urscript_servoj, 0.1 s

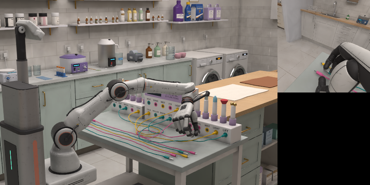R joints 25 47 53 -94 133 99, 549 -453 72, -6 -44 -90, -97 -17 15, 13, tips 25 42 155, 25 92 156, 9 62 105, -14 57 94, -30 55 84. Torso joints 309. Base. Camera -1011 -1597 746, 69 69 -22, 70 -71 0
servoj([0.4435, 0.8211, 0.9238, -1.6476, 2.3298, 1.7360])
rq_move(231)
set_thumb([0.025, 0.042, 0.155])
set_index([0.025, 0.092, 0.156])
set_middle([0.009, 0.062, 0.105])
set_ring([-0.014, 0.057, 0.094])
set_little([-0.030, 0.055, 0.084])
set_torso([0.309])
set_base([0.000, 0.000, 0.0000])

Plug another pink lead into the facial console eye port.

servoj([0.4675, 0.8916, 0.8415, -1.7208, 2.4691, 1.7033])
rq_move(232)
set_thumb([0.025, 0.042, 0.156])
set_index([0.024, 0.092, 0.157])
set_middle([0.008, 0.061, 0.105])
set_base([0.000, 0.000, 0.0001])
